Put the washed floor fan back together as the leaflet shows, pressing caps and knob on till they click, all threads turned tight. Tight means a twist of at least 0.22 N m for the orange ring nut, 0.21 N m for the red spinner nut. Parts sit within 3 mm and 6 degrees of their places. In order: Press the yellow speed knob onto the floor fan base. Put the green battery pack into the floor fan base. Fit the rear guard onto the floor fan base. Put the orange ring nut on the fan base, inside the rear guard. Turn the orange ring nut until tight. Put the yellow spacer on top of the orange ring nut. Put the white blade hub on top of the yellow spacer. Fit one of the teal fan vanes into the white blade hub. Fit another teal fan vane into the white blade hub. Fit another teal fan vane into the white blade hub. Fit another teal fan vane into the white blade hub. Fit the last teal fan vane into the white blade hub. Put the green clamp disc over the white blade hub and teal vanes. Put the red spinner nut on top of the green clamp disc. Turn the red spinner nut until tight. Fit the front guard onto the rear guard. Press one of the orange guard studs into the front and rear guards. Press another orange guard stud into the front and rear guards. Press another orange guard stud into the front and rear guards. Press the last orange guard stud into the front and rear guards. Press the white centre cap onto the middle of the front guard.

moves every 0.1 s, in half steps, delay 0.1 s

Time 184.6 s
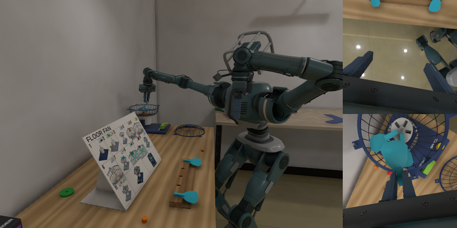C513 R452561626486597521583500555012e523529646 L563545443500600500533500595110e634507426

R449482611502448501500
R454510600502452501500
R462544586504460502500
R476566553502474501500
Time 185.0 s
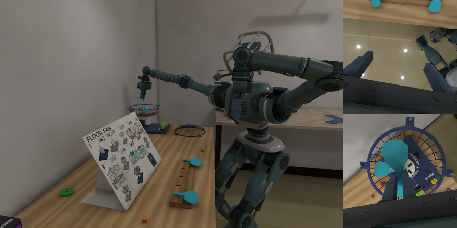C513 R442561648479597515558500581012e525529648 L563545443500600500533500595110e634507426

R489566519
R495540502
hold
R501500498499498502500
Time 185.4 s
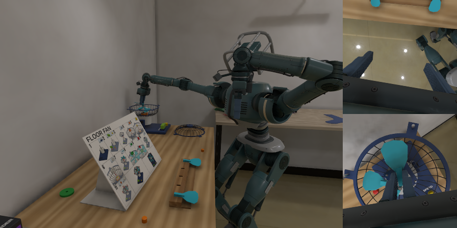C513 R439572653478597514552499585012e525533649 L563545443500600500533500595110e634507426

hold
R501500498500500500500
hold
hold
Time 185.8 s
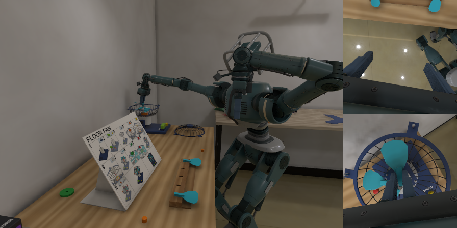C513 R440571653477596514551500586012e526534650 L563545443500600500533500595110e634507426

hold
R498500499
R495502498503498499500
R492504494
R492506494501498498500
